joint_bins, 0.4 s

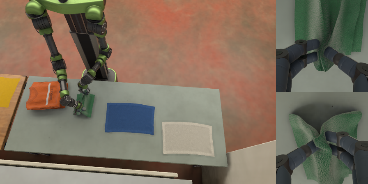R joints -23 32 62 37 -78 110, 612 74 897, 0 0 -100, 0 -100 0, 5, tips 0 -10 142, 12 11 145, -12 12 145. L joints -15 -10 116 33 -83 103, 439 75 898, 24 3 -97, 0 -100 -3, 6, tips 0 11 143, 12 -12 145, -12 -12 145. Torso joints 693. Base. Camera 1124 628 2599, -40 -3 -91, -10 99 2

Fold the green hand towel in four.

129 129 149 128 109 141 0 128 128 128 128 128 128 128 128 128 128 133 147 127 108 142 0 128 128 128 128 128 128 128 128 128 128 128 128 128
